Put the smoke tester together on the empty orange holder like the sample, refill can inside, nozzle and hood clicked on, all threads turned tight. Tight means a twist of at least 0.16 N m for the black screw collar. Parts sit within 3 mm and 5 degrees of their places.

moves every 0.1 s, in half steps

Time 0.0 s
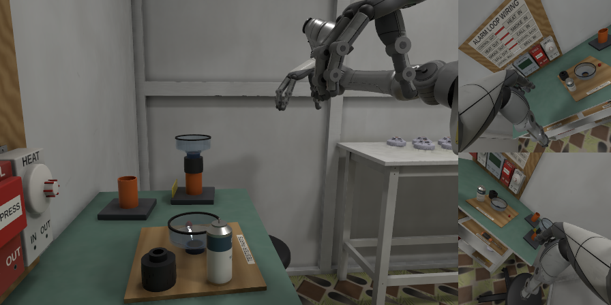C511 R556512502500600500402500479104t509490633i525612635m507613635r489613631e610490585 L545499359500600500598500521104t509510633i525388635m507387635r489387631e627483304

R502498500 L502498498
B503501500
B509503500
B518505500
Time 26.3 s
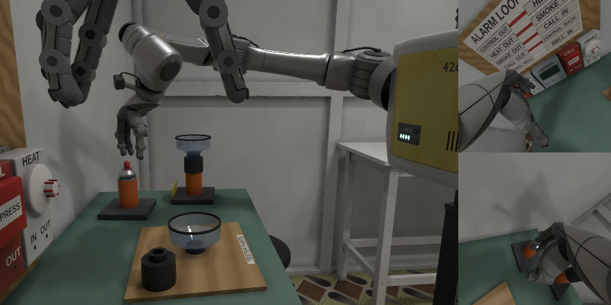C511 R445537440499600501433499574048t513519634i526583636m506583636r489543571e505476498 L487499316500600500598500521104t509510633i525388635m507387635r489387631e574482267

R544516408498470498500t498489500i500511500m500511500
R544520408498468500500t498489500i500511500m500511500
R543524410500468500500
R541526412500470500500
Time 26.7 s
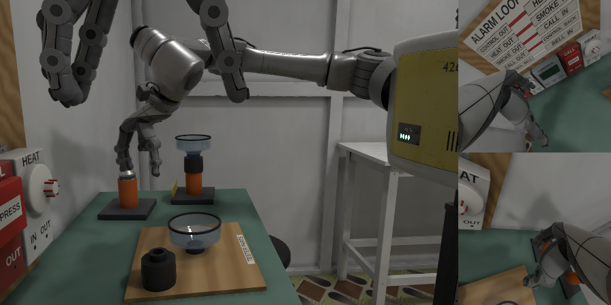C511 R454542420500600501417499556072t511507634i526595636m507595636r489543571e502478489 L487499316500600500598500521104t509510633i525388635m507387635r489387631e574482267

R541526412498470500500
R543528414498470500500
R540532415498470500500
R540534415498472500500
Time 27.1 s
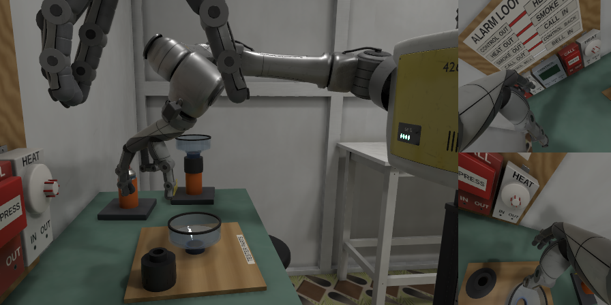C511 R462548403500600500408500538073t511506634i526595636m507596636r489543571e499481477 L487499316500600500598500521104t509510633i525388635m507387635r489387631e574482267

R540538415498474500500e492532438
R537540423500476500500e495538444
R533540435500480500500e497534447
R524536455498486502500
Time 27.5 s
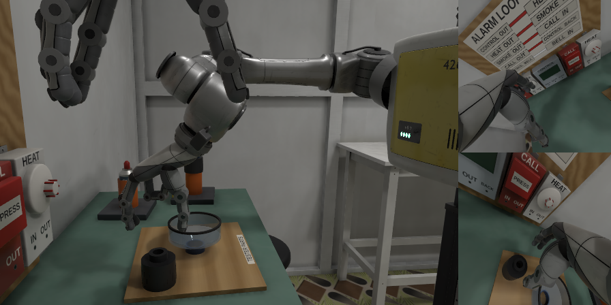C511 R470558384500600501402500520073t511506634i526595636m507596636r489543571e498488465 L487499316500600500598500521104t509510633i525388635m507387635r489387631e574482267

R511532480
R505520497498498500500
R501506504
hold
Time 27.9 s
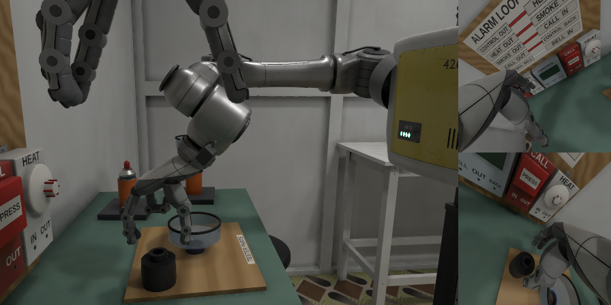C511 R471562382500600500402500518073t511506634i526595636m507596636r489543571e498491463 L487499316500600500598500521104t509510633i525388635m507387635r489387631e574482267

hold
hold
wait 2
R499498506
hold
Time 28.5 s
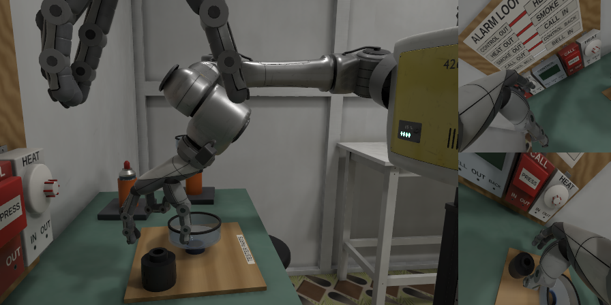C511 R470562383500600500402500518073t511506634i526595636m507596636r489543571e498491463 L487499316500600500598500521104t509510633i525388635m507387635r489387631e574482267

hold
hold
R504506501
R504514501
R502528500
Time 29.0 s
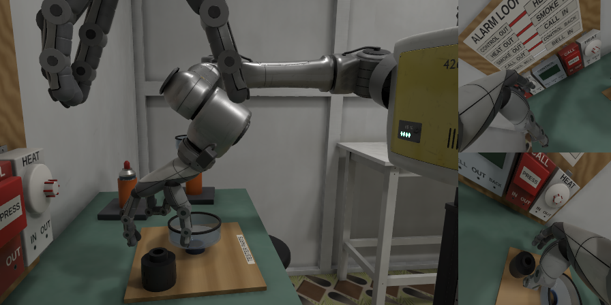C511 R471563382500600500402500518073t511506634i526595636m507596636r489543571e498491463 L487499316500600500598500521104t509510633i525388635m507387635r489387631e574482267

R502538502i500499500m500498500
R502544502t501504500i500496500m500495500
R502540502t501507500i500492500m500492500
R504532503t502510500i500490500m500490500
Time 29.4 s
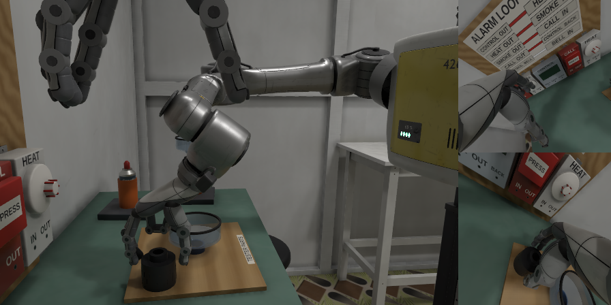C511 R471572382500600500402500518065t512510634i526591636m506591636r489543571e498497461 L487499316500600500598500521104t509510633i525388635m507387635r489387631e574482267

R504520503t502510500i500490500m500490500
R502508502t501508500i500495500m500495500
Rt500502500i499498500m500499500
Rt500510498i499495499m500495498r500500498
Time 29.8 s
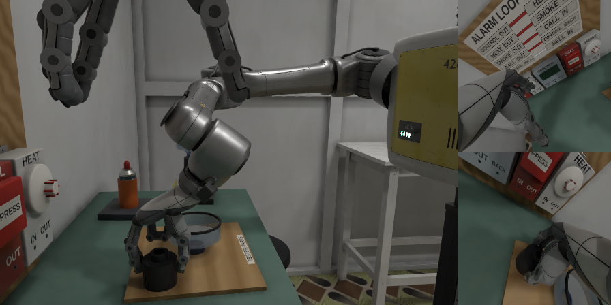C511 R471575382500600500402500518054t513515634i526585636m506585636r489543571e498498461 L487499316500600500598500521104t509510633i525388635m507387635r489387631e574482267

Rt501519497i499491498m500491497r500500497
Rt501521496i499489498m500490497r500500497
Rt501523497i499488499m500489498r500500497
R502498502t501522497r500500497
R502488502t501522497r500500497
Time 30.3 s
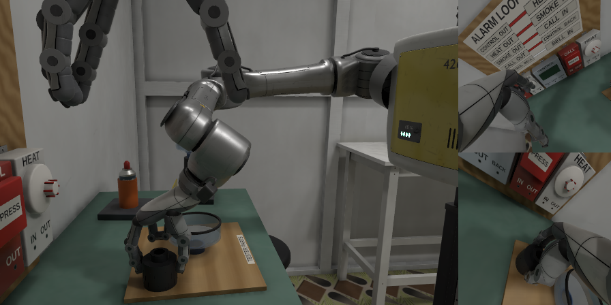C511 R471575382500600500402500518052t513516634i526584636m506584635r489543567e498498461 L487499316500600500598500521104t509510633i525388635m507387635r489387631e574482267

R501474504t501522496r500500497
R496450513500496500500t501522496r500501497
R489432527500494500500t501522496r500501497
R482428550500492500500t501522496
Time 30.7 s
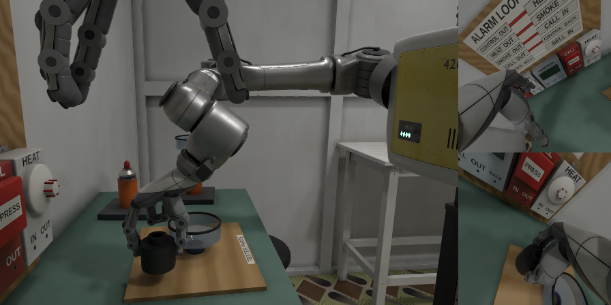C511 R470568384500600500401500516052t513516634i526584636m506583635r489544563e498492465 L487499316500600500598500521104t509510633i525388635m507387635r489387631e574482267

R472430568500490500500t501522496r500501498
R466438582500490500500t501522496
R464446585500490498500t501522496r500501499
R463452587500490498500t501522496r499502499e519482590
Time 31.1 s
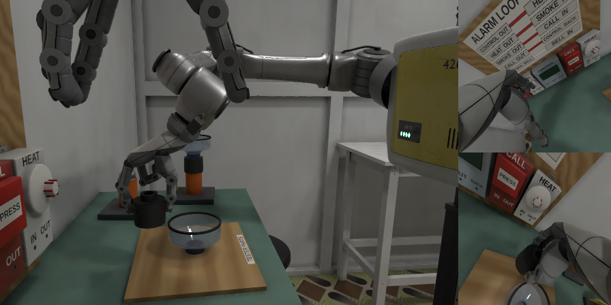C511 R463554399499600500400499509052t513516634i526584636m506583635r489545561e500482484 L487499316500600500598500521104t509510633i525388635m507387635r489387631e574482267

R463456589500488500500t501522496e524488589
R460462593500488500500t501522496e528484586
R460464593498488500500t501522496e533484583
R460468593498488500500t501522496e534486575
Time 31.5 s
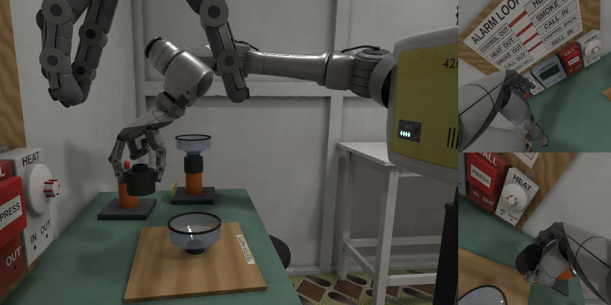C511 R453544421500600500400500499052t513516634i526584636m506583635r488547560e506479504 L487499316500600500598500521104t509510633i525388635m507387635r489387631e575482266

R460470593500488500500t501522496e535490569
R460472595500488500500t501522496
R460474595500488500500t501522496
R460476595500488500500t501522496
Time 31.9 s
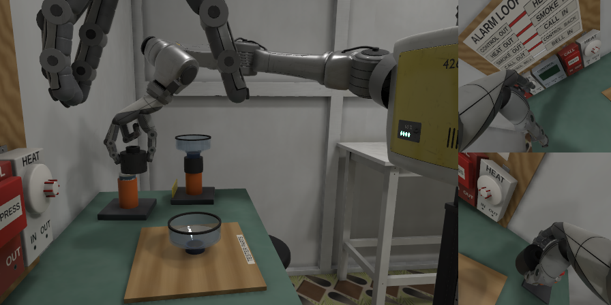C511 R444538441500600500401500490052t513516634i526584636m506583635r488547560e515476519 L487499316500600500598500521104t509510633i525388635m507387635r489387631e575482267

R460478595500490500500t501522496
R460484595500490500500t501522496
R460488593500490502500t501522496
R464494585500492502500t501522496
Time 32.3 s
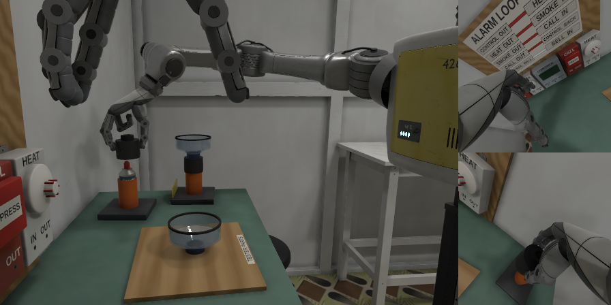C511 R435535462500600500402500481052t513516634i526584636m506583635r488547560e522477528 L487499317500600500598500521104t509510633i525388635m507387635r489387631e574482267

R470502572500494500500t501522496
R482514546500496500500t501522496
R495518515t501522496
R502512500t501522496
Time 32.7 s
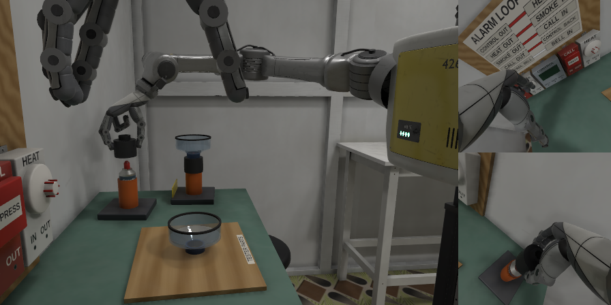C511 R430537472500600500402500478052t513516634i526584636m506583635r488547560e524480531 L487499317500600500598500521104t509510633i525388635m507387635r489387631e574482267

Rt501522496
Rt501522496
Rt501522496
Rt501522496
Rt501522496
Rt501522496
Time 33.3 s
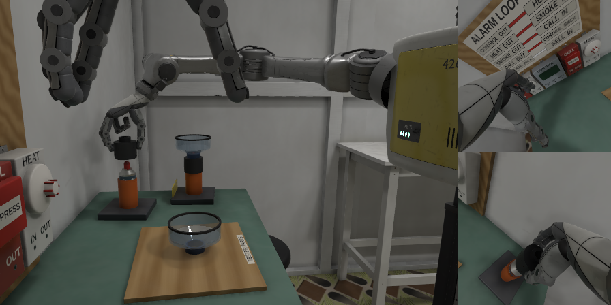C511 R430538472500600500402500478052t513516634i526584636m506583635r488547560e524480531 L487499317500600500598500521104t509510633i525388635m507387635r489387631e574482267

R503496496t501522496
Rt501522496
Rt500522496
R504498499t500522496
Rt500522496
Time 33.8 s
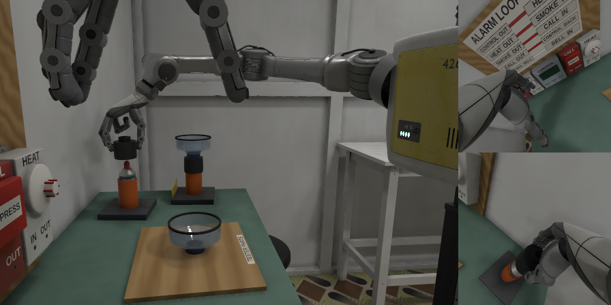C511 R430538472500600500402500478052t513516634i526584636m506583635r488547560e524480531 L487499317500600500598500521104t509510633i525388635m507387635r489387631e574482267

R504504501t500522496i498488498
R504516501t500522496
R504536499t500522496
R504554499t500522496i499488498
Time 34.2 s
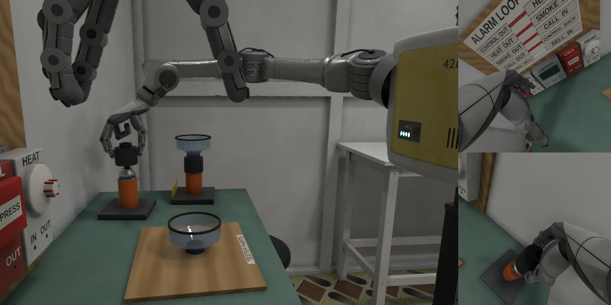C511 R431544472500600500402500478052t513516634i526584636m506583635r488547560e523482531 L487499317500600500598500521104t509510633i525388635m507387635r489387631e574482267

R504556501t500522496
R504544501t500522496
R502526498t500522496
R504516501t500522496
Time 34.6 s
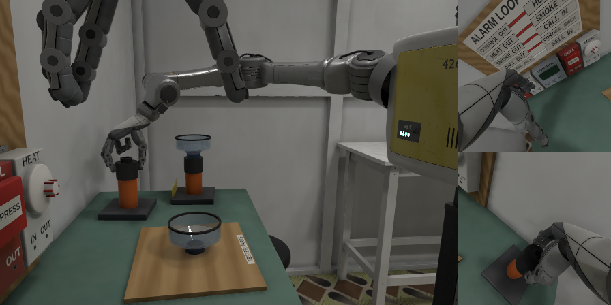C511 R431553472500600500402500478052t513516634i526584636m506583635r488547560e523486530 L487499317500600500598500521104t509510633i525388635m507387635r489387631e574482267

R504508501t500522496
R504502499t500522496
Rt500522496
Rt500522496
Rt500522496
R502498500500500500500t500522496
Rt500522496
Rt500522496
Rt500522496
Rt500522496
Rt500522496
Rt500522496
Rt500522496
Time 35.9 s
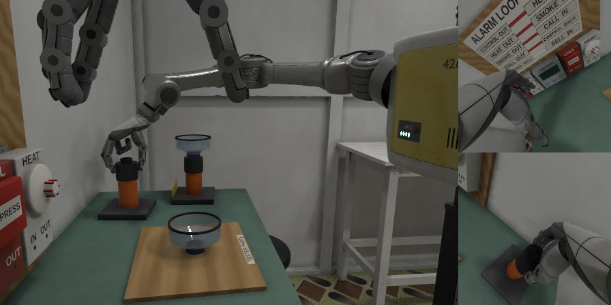C511 R431553472500600500402500478051t513516634i526584635m506583635r488547560e523486531 L487499317500600500598500521104t509510633i525388635m507387635r489387631e574482267

R502498498500510500500t500521496
R504502499500546498500t500520497i498489498m500490498
R506504499500582498500t500519497m500491498
R505502497500600500500t500519497
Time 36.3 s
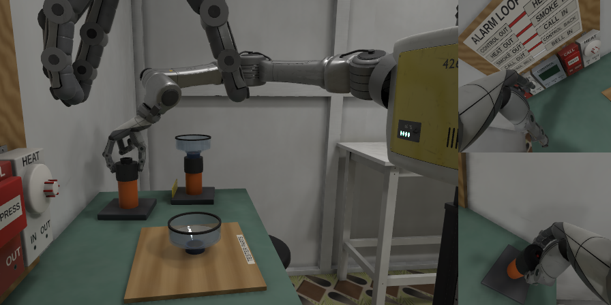C511 R431553472501600499401501510052t513516634i526584635m507584635r488547560e520484527 L487499317500600500598500521104t509510633i525388635m507387635r489387631e574482267

R505502497502608500500t500520497m500490498
R505502497502610500500t500522497
R505502497502610498500t500518497i499490499m500491498
R503502496502608498500t500507500i500496500m500497500
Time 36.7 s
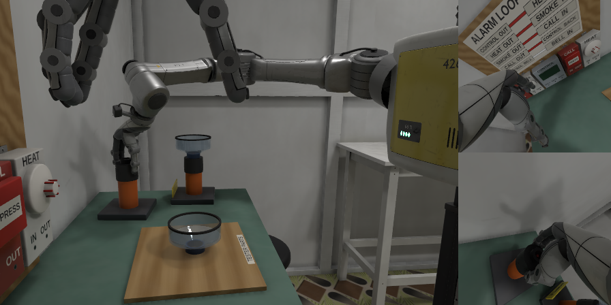C511 R431553472499600498431501573052t513516634i526584635m507584635r488547560e510484512 L487499317500600500598500521104t509510633i525388635m507387635r489387631e574482267

R503502496502602498500t500499500i500501500m500501500
R505502497502568498500
Ri500501500m500501500
R504500501502468498500t500499500
